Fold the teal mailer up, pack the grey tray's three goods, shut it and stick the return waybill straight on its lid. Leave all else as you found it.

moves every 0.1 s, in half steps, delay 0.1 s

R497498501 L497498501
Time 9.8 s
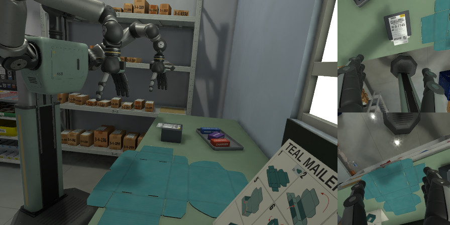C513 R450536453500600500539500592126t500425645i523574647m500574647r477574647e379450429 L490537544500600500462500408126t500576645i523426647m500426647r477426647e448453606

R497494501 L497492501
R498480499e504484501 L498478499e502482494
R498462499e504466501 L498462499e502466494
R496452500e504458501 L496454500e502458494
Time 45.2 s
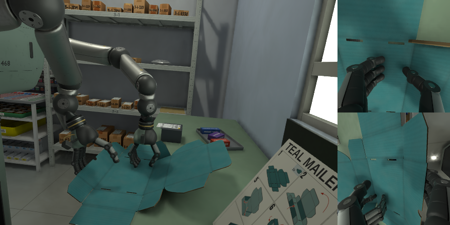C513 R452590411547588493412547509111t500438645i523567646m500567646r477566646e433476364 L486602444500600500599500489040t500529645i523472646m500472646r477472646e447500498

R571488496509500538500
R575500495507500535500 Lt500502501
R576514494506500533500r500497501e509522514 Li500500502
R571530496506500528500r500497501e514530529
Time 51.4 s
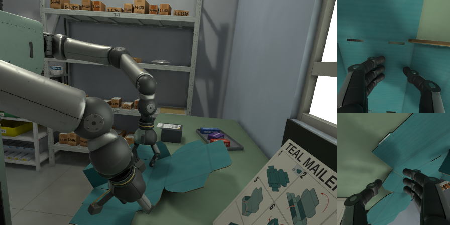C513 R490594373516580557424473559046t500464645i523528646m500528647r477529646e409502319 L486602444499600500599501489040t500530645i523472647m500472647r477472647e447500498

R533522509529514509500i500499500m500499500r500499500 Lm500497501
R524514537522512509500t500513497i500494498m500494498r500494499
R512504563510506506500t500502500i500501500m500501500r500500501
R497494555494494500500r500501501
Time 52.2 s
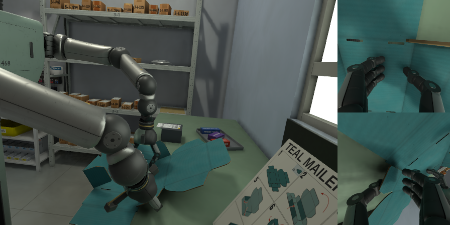C513 R495596384513575565427463558040t500470645i523528646m500528647r477527647e415508327 L486602444499600500599501489041t500530645i523472647m500472647r477472647e447500498

R483488510472478489500
R487490512473478487500
R487490512473476487500
R486488514472476489500
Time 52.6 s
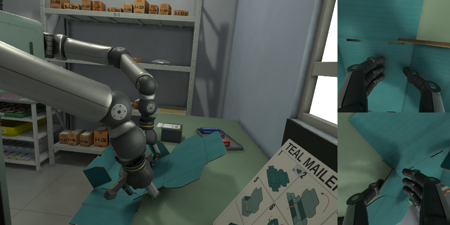C513 R491594385510586550415481550040t500470645i523528646m500528647r477527647e417498328 L486602444499600500599501488041t500530645i523472647m500472647r477472647e447500498

R487490516472478489500t500501501
R488490519472478489500 Lt500503501
R489490522473478491500 Lt500503502
R490490524470478494500
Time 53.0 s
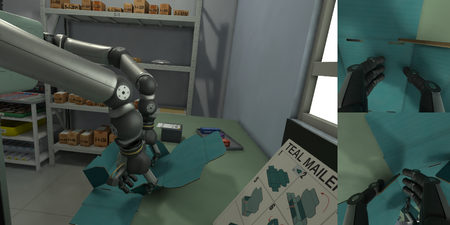C513 R488592388511594533407499536041t500469645i523528646m500528647r477527647e420491331 L486602444499600500599501488041t500530645i523472647m500472647r477472647e447500498

R491490529469478496500
R491492533469478496500t500501499
R496494537470480499500
R503502553474486505500t500502499 Lt500503501r500499500
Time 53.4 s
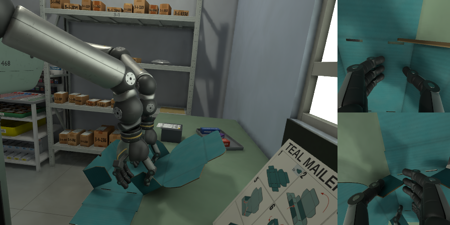C513 R486590393512598513402509519040t500470646i523528646m500528647r477527647e426485341 L486602444500600500599500488040t500529645i523471647m500471647r477471647e447500498

R513512570479492509500
R524530570490496509500 Li500499501m500499501
R529540557497498507500 Lt500503500
R519530529500500504500
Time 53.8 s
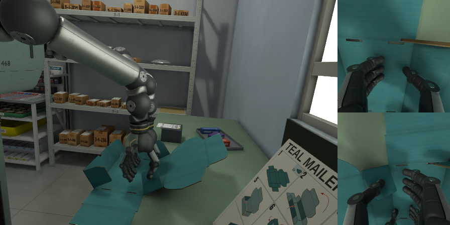C513 R488593405506600499401506511039t500471645i523528646m500528647r477527647e434486362 L486602444500600500599500488040t500529645i523471647m500471647r477471647e447500498

R506508513t500499500 Lr500501500
R491478507e499482497
R480456513e497464492
R476446518
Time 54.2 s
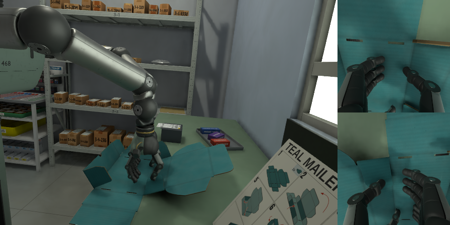C513 R489595410504600499401504510039t500471645i523528646m500528647r477527647e435488368 L486602444499600500599501488041t500530645i523472647m500472647r477471647e447500498

R476450518t500499500
R486470509
hold
R500500500
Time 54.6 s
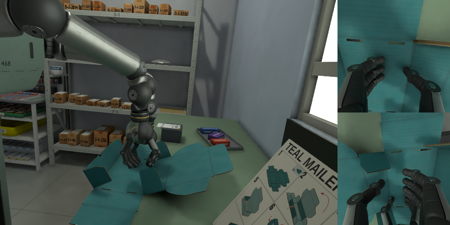C513 R485585413505600499401505510039t500471645i523528646m500528647r477527647e434481366 L486602444499600500599501488041t500530645i523472647m500472647r477472647e447500498

hold
hold
Lm500498500
Lt500502501
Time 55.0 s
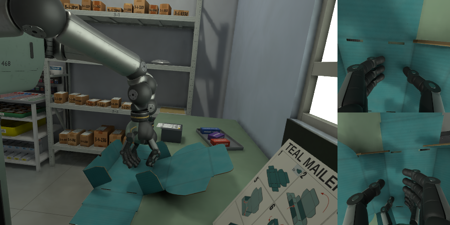C513 R485585413505600499401505510040t500470645i523528646m500528647r477527647e434481366 L486602444499600500599501488041t500530645i523472647m500472647r477472647e447500498

hold
Lr500501500
R486494499t500497500i500503500m500503500r500504500 Lt500502501
R457484496t500493500i500507500m500507500r500507500 Lm500499501
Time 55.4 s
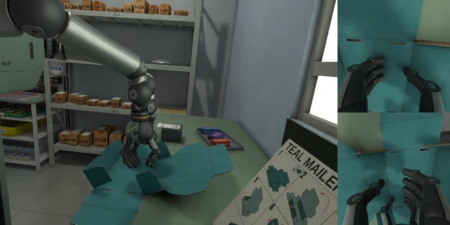C513 R485585413504600499401505510040t500470645i523528646m500528647r477527647e434481366 L486602444500600500599500488041t500530645i523472646m500472646r477472647e447500498

R435478496499500497500t500490500i500510500m500510500r500510500
R424480502499500493500t500488500i500511500m500511500r500511500 Lt500502501
R422482507498500488500t500488500i500512500m500512500r500512500
R423484510498500488500t500488500i500512500m500512500r500512500
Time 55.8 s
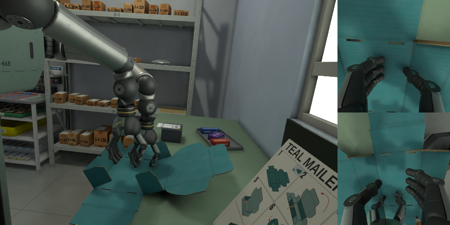C513 R473581412508600499401508510057t500462645i523537646m500537647r477537647e431477357 L486602444500600500599500488041t500530645i523472646m500472646r477471647e447500498

R425486509498500488500t500487500i500512500m500512500r500512500
R425488509499500487500t500487500i500512500m500512500r500512500e493484491
R439508508498502484500t500487500i500511500m500511500r500512500 Lt500501500r500502500
R465544506496500477500t500488500i500511500m500511500r500511500
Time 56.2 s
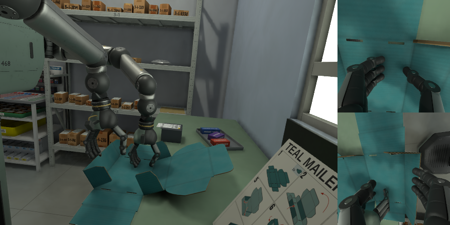C513 R456578414518598498402518510086t500448645i523551647m500551647r477551647e429474352 L486602444500600500599500488041t500530645i523472646m500472647r477472647e447500498

R497562501497500475500t500489501i500511500m500511500r500511500
R525548497499500480500t500490500i500510499m500510499r500509499
R538530496500500496500t500492500i500506500
R541522495500500517500i500503500m500503500
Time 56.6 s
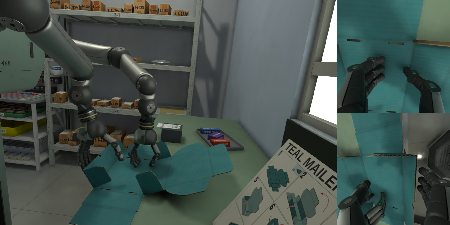C513 R454587414534594496407534510113t500435646i523565647m500565647r477565647e431480355 L486602444499600500599501488041t500530645i523472646m500472646r477472647e447500497

R540520497503500529500r500502500 Lt500500501
R538524496506500535500
R525532497504500532500
R508540501504500527500e509524521
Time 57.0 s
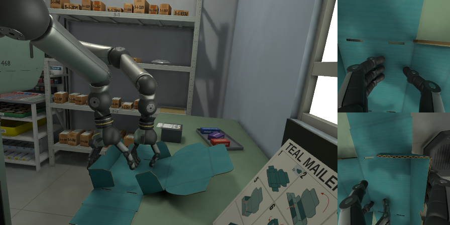C513 R462593413516599498402516511121t500430645i523568646m500569646r477569646e432484355 L486602444500600500599500488041t500530645i523472646m500472647r477472646e447500498

R495544502503500520500
R493542501502500512500
R494534500500500504500m500499500r500498501 Lr500500501
R498518499
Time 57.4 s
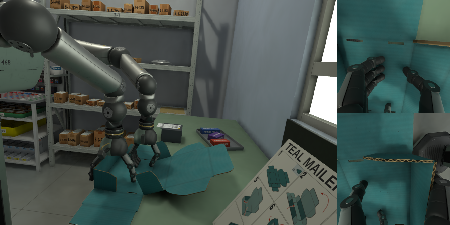C513 R462601413500600500401500511121t500430645i523568647m500569647r477569646e433490358 L486602444500600500599500488041t500530645i523472646m500472647r477473646e447500497

Rt500502500 Lm500499501r500499500
hold
Rt500503500 Lr500498500
Rt500504501r500498500 L490504504t500503500i500496501m500496500r500495500
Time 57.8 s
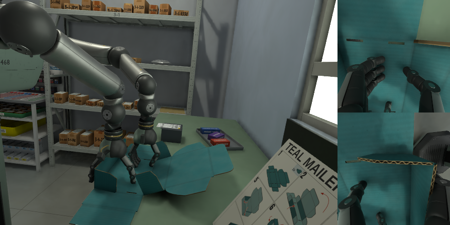C513 R462602414501600500401501511123t500428644i523568647m500568646r477569647e433490358 L486602444500600500599500488040t500530645i523472646m500472647r477473647e447500497

L476468506i500495501m500495500r500494500
L466432510t500503500i500494501m500495500r500497500e502444539
Rt500504502m500498501 L461414517t500501500i500498500m500499500e500422543
Rt500505502i500498501 L460420531i500501499m500501500e494426547
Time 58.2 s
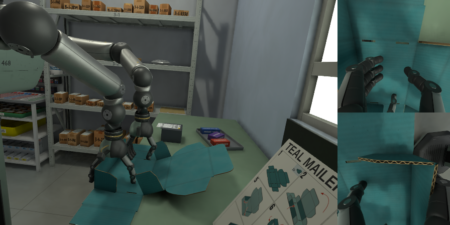C513 R462602414501600500401501511123t500429644i523569646m500569646r477568646e433490358 L481592445500600500599500488048t500533645i523467648m500468647r477468647e447494503

L463436550501500498500e489444560
Rt500505502 L471458568500500496500e483464579
Rt500506502 L482480583500500496500
Rr500498501 L485496591500500496500
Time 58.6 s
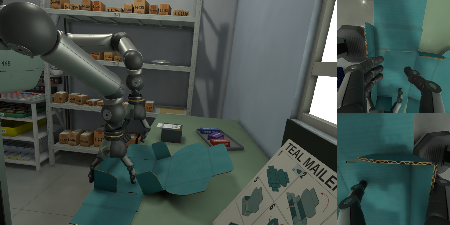C513 R462602414501600500401501511122t500429644i523569647m500569646r477568646e433491358 L474580457503600499599497489047t500533645i523469647m500469647r477468647e445481517

Rt500506502 L481500591499500493500
Rm500498501 L465498583499498487500
L439498566499500482500
Rt500507503 L440512543499500482500
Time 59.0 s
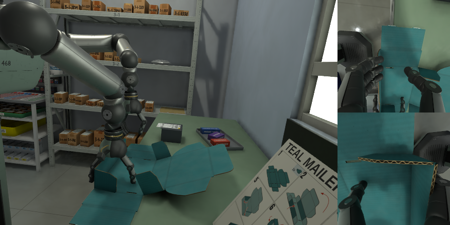C513 R462602414501600500401501511122t500429644i523569647m500569647r477568646e433490358 L467580476511599498599489489047t500533645i523469647m500469647r477468647e437480538

L472546521
Ri500498500r500499501 L512566503500500500500
Rt500507502 L542558493500500504500
Rt500507502 L556538484502500505500
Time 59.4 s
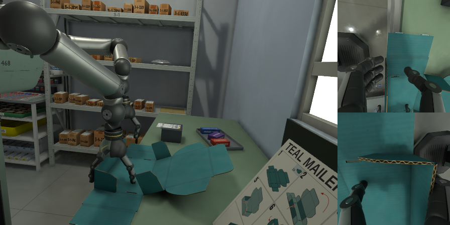C513 R462602414502600500401502511121t500429645i523568647m500568647r477568647e433491358 L464590480517599498598483489047t500533645i523469647m500469647r477468647e434486546

Rt500507502 L562520469500500504500
L556508451
L543502435499500497500r500502500
Rt500508502r500497501 L524502428502500501500
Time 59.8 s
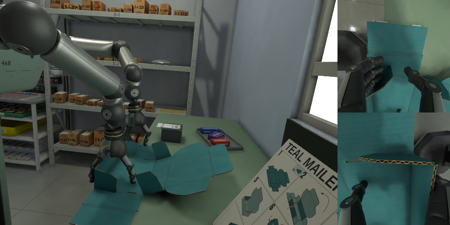C513 R462602414502600500401502511121t500430645i523567646m500568647r477569647e433490358 L476594473514599498598486489047t500533645i523469647m500469647r477467647e439489536

Ri500500501 L505504429503500514500r500503500
Re503510508 L485506425500500528500r500505500e525500411
Rt500508501 L465508432504498534500r500505500
R498514499r500497501 L463504453505498530500
